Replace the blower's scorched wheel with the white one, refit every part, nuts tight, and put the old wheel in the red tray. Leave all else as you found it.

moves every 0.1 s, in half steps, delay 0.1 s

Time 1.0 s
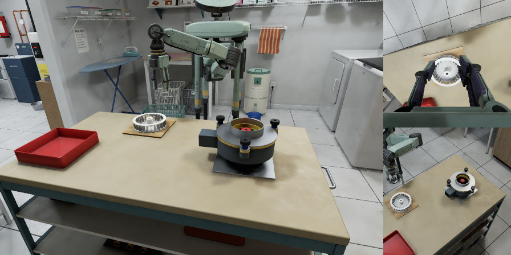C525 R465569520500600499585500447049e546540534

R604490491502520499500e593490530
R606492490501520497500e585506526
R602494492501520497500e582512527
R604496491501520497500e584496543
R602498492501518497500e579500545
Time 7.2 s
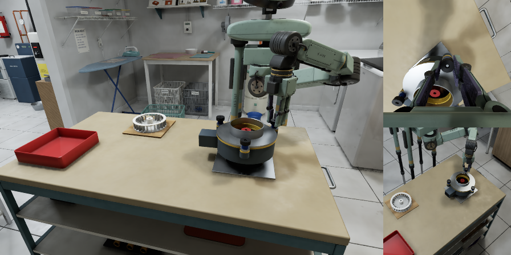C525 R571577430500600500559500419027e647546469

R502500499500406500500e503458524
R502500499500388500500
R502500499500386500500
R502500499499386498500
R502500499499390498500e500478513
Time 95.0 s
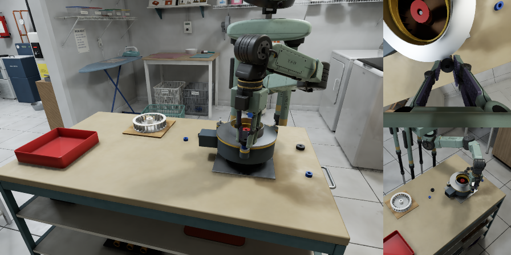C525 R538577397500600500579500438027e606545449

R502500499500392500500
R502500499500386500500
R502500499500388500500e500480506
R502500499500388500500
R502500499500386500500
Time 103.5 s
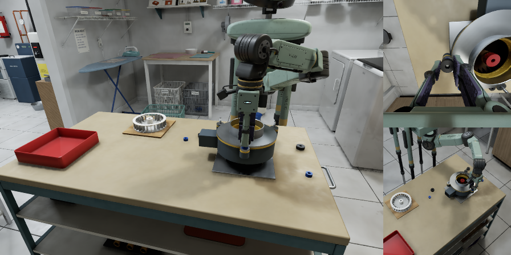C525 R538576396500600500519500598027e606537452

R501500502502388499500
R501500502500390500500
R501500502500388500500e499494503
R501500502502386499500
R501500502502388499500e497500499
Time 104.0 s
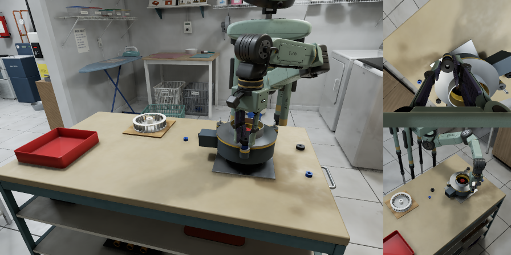C525 R538576396500600500425500566027e606534454

R501500502500388500500e501504497
R499500503500388500500
R499500503502390499500e499504498
R498500501500388500500
R498500501500390500500e501498502
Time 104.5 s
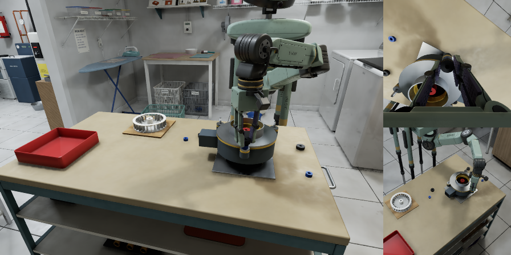C525 R539576396500600500409500458027e606533454

R498500501500388500500e499508496
R498500501500390500500
R498500501501392502500e499494503
R500500500500388500500e501504497
R500500500500386500500
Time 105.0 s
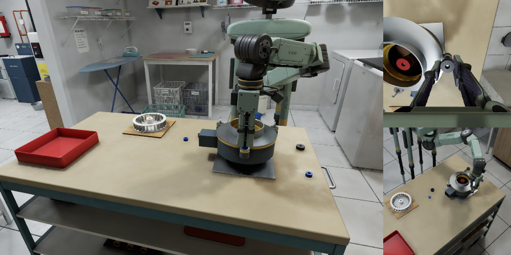C525 R539576396500600500481500402027e606533454

R500500500500398500500
R499500498500436500500
R499500498500478500500
hold
hold
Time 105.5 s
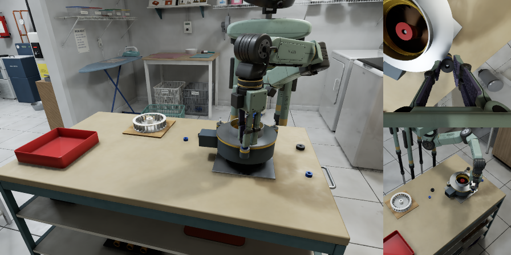C525 R538576397500600500540500408027e606532455

R499500498500500500510
hold
hold
hold
R501500502500508500500
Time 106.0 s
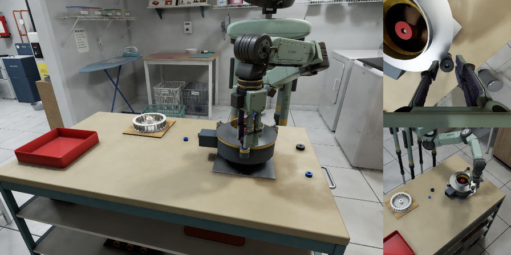C525 R538576396500600500540500408037e605532454

R501500502500546500500
R500500500500588500500
R500500500500608500500
R500502500500610500500
R500500500500610500500
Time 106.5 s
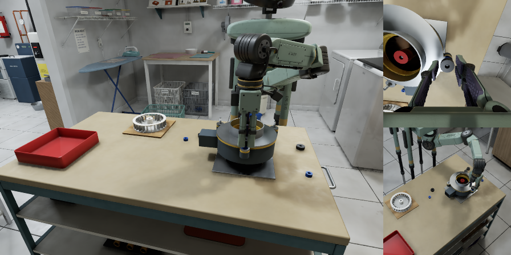C525 R538576396500600500476500403037e606534453

R500500500500612500500
R500500500500610500500
R500500500500612500500
R499500498500608500500
R500500500500610500500
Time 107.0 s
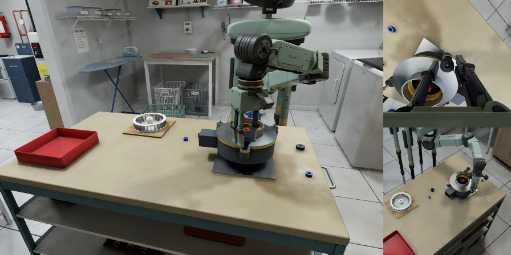C525 R538576396500600500402500482037e606540451

R500502500500612500500
R500500500500610500500
R500500500500608500500
R500500500500612500500
R500500500500610500500
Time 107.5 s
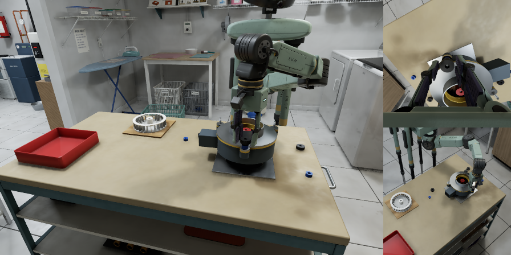C525 R538576396500600500427500568037e606543450

R500500500500612500500
R500500500500610500500e501496502
R500500500500612500500
R500500500500612500500
R498500501500612500500
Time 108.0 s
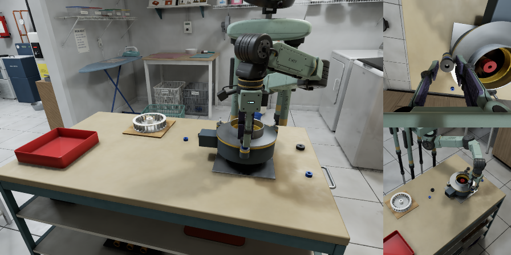C525 R538576396500600500522500597037e606544449

R500500500500612500500e501492504
R500500500500610500500
R502500499500610500500
R500502500500610500500
R500500500500612500500e500502500
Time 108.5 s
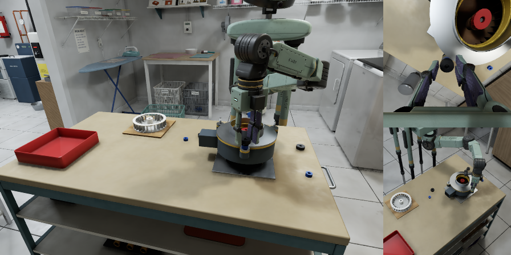C525 R538576396500600500596500528037e606545449

R498498501500602500500e502484506
R500498500500564500500
hold
hold
hold
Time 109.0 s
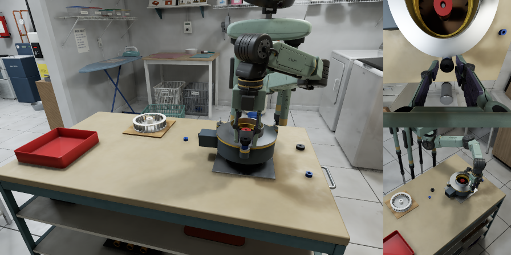C525 R538576396500600500595500469037e606543449

R500500500500500500480
hold
hold
hold
hold
hold
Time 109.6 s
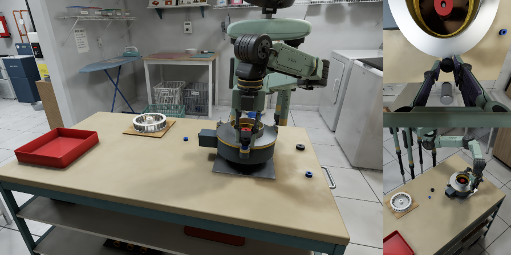C525 R538576396500600500595500469028e606543449

hold
hold
R502500499500492500500
R502500499500454500500
R502500499500412500500
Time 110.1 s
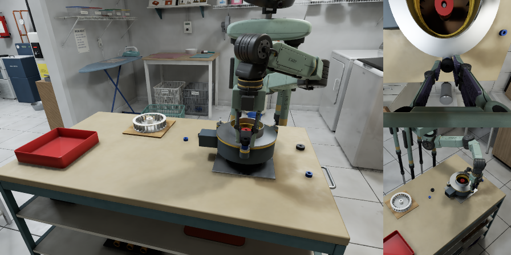C525 R538576396500600500597500476027e606543449

R502500499500394500500
R502500499500388500500
R502498499500386500500
R503498501500388500500
R501498502500388500500
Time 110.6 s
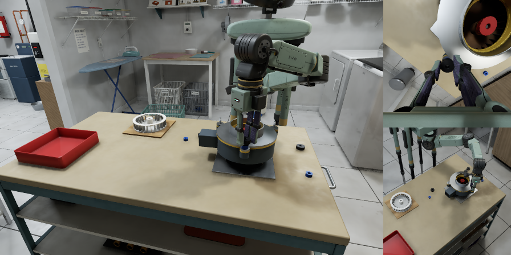C525 R538576396500600500579500561027e606540451

R501498502500388500500
R501498502500388500500e497476511
R501498502502388499500
R501498502500388500500
R501498502500390500500
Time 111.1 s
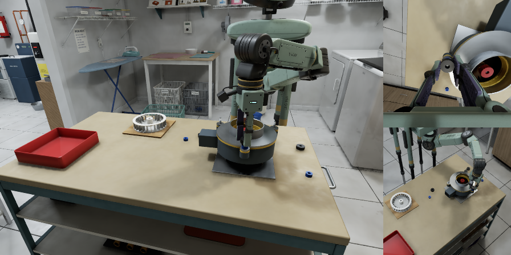C525 R538576396500600500476500597027e606534454

R501498502502390499500e500498500
R501498502500388500500
R499496503500390500500e500500500
R499496503500388500500e499506498
R498496501500390500500
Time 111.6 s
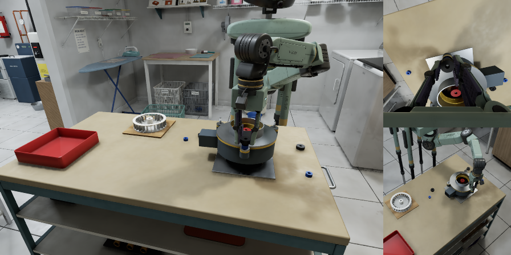C525 R538576396500600500404500529027e606534454

R498496501500390500500e497502499
R498496501500390500500
R500496500500388500500e498496501
R500496500500390500500e499504498
R500496500500388500500
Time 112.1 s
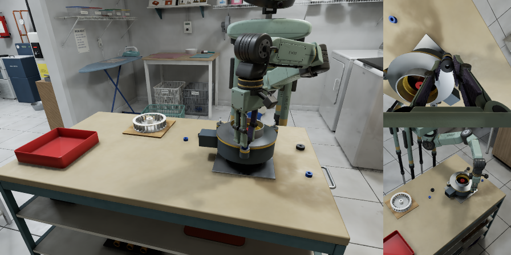C525 R538576396500600500420500440027e606533454

R500496500500390500500e497492503
R500494500500388500500e497502499
R500494500500388500500
R500494500500396500500
R500500500500436500500
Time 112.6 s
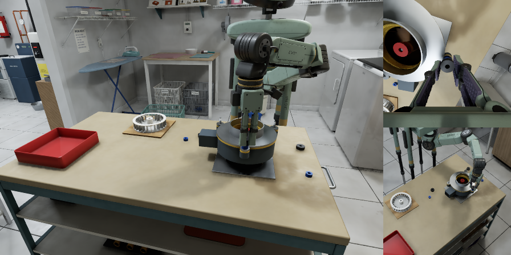C525 R538575396500600500513500401027e606533454

R500502500500476500500
hold
R500500500
R500496500
R502480499500506500500
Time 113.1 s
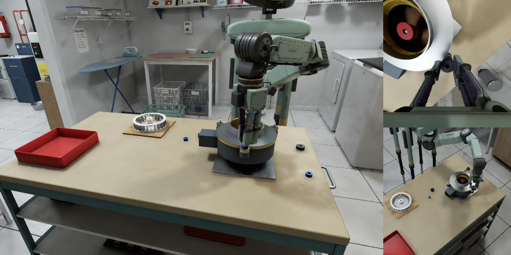C525 R538575396500600500540500408027e605531455

R505466496500512500500
R521474479500520500500
R540492460500528500500
R558510444500530500500
R567520438500530500500
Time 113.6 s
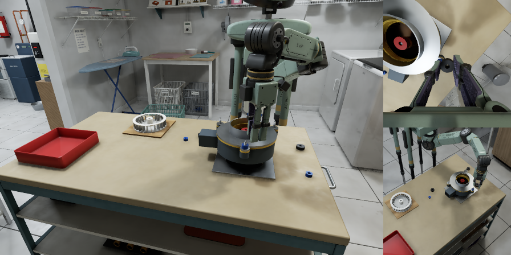C525 R545570390500600500523500403027e604531455

R567534438499530498500
R560548442497530499500
R551564449498530501500
R545578457498530501500
R532588467498530501500
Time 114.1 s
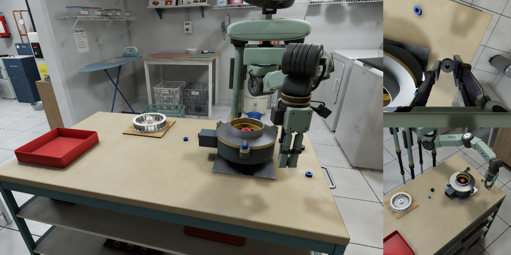C525 R561583375500600501495501400027e606540451

R523590478499530498500
R513584488499530498500
R505574494500528500500
R501550497498518501500
R500530500498510501500
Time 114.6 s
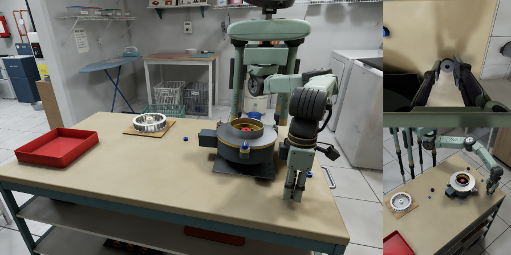C525 R565605371500600500469501405027e611551448

R501514502
hold
hold
hold
R500500500500500500518
hold
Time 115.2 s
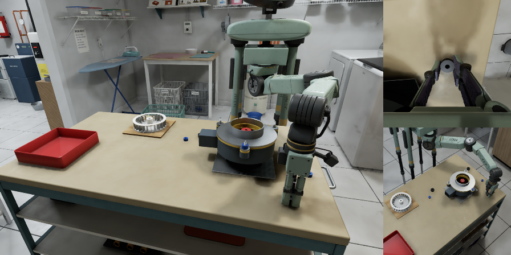C525 R565608371500600500466500406027e612553448

hold
hold
hold
hold
R500488500
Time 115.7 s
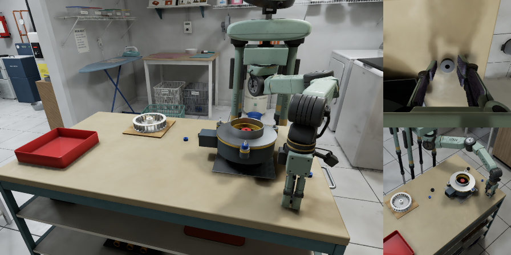C525 R566608371500600500466500406045e612553448

R500466500500502500500
R496440501500510500500
R494420506502522499500
R487412512500530500500
R479408521500534500500
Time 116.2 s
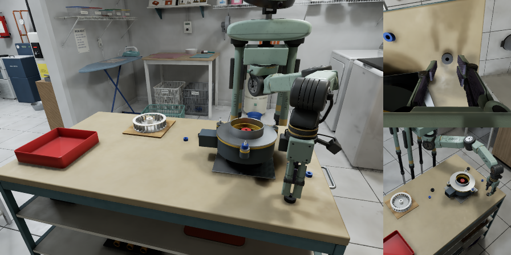C525 R565596371500600500459500409045e610548449

R466416533500534500500
R455428543500532500500
R444442551500532500500
R439458559502532499500
R435472562502532499500
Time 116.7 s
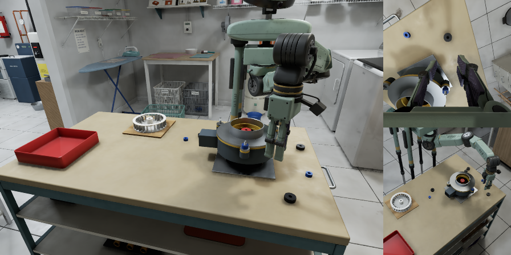C525 R554575381500600499432499427045e606537452

R435482562500532500500
R445496553500532500500
R463508535502532499500
R481512519503524501500
R492508507501512502500
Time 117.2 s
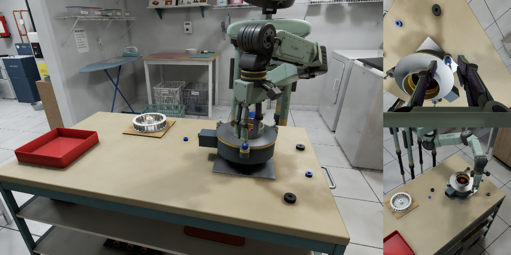C525 R539571396501600499413500451045e605534453

hold
hold
R502520499
R502538499
R501538497e510524491
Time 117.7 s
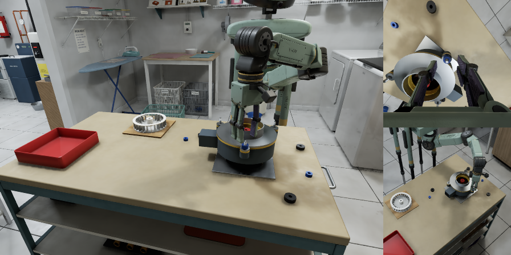C525 R538573397500600499411500455045e606536453

R500528500
hold
R500504500
hold
R500502500500500500463
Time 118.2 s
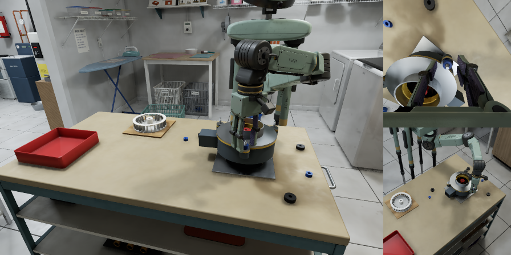C525 R538580396500600500411500455045e608539451

hold
hold
hold
hold
hold
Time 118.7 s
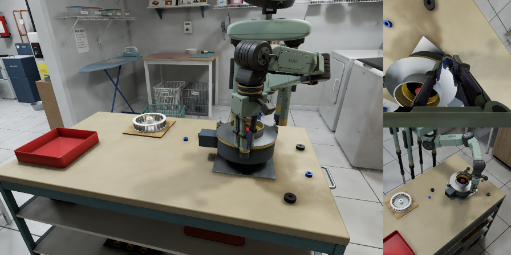C525 R538580396500600500411500455019e608539451

hold
hold
hold
hold
hold
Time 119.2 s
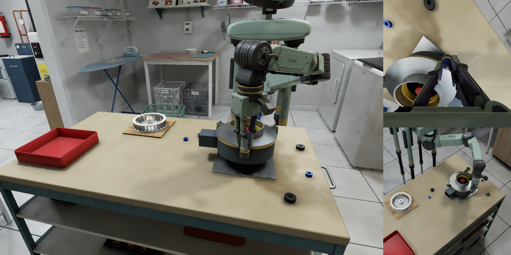C525 R538580396500600500411500455017e608539451

hold
R500484500
R500468500502502499500
R496462501500504500500
R489468499500508500500
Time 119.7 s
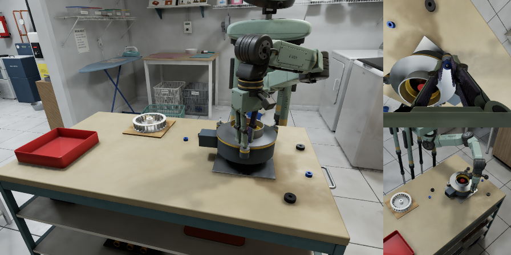C525 R538575396500600500410500456017e606537452

R462480499500518500500
R435494499500526500500
R414502499499530498500
R406506500499532498500
R402520501498532501500
